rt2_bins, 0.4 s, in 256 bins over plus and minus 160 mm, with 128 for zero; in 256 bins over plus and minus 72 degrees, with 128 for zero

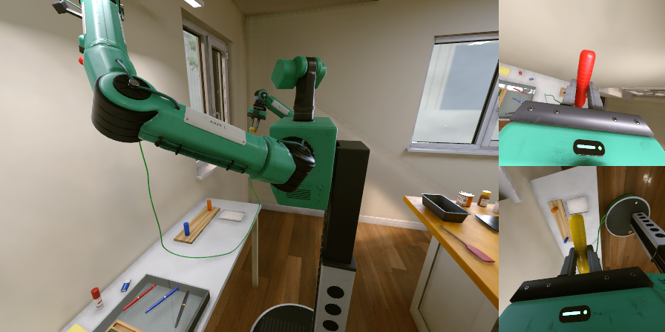R 372 -450 1415, 20 20 -96, -98 1 -20, 21. L 682 238 1696, 62 -36 -69, 4 -87 49, 22. Base. Camera 20 804 1606, 28 -91 -31, -96 -29 -1

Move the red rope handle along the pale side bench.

0 128 127 128 128 128 128 255 159 56 94 139 133 120 255 128 128 128
